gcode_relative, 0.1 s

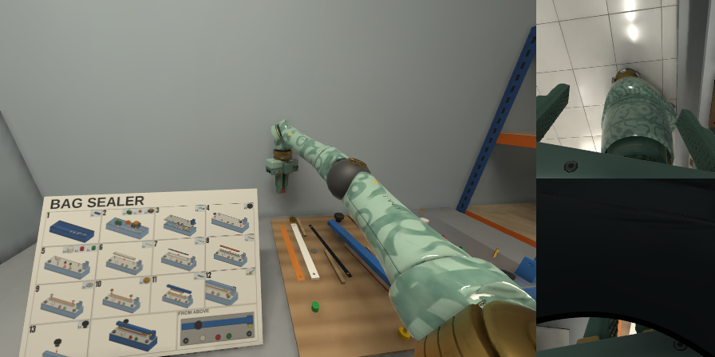R 619 -548 147, 0 1 -100, -32 -95 -1, 15. L 331 350 63, -7 -1 -100, 49 -87 -3, 110. Base. Head -46 20. Camera 222 -67 422, 65 -67 -35, -72 -70 0

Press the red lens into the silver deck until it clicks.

T1 G91 G1 X0.0 Y0.0 Z0.0 A0.0 B0.0 C0.0 S0.2
M100 (base) -2.2 -3.3 -0.1
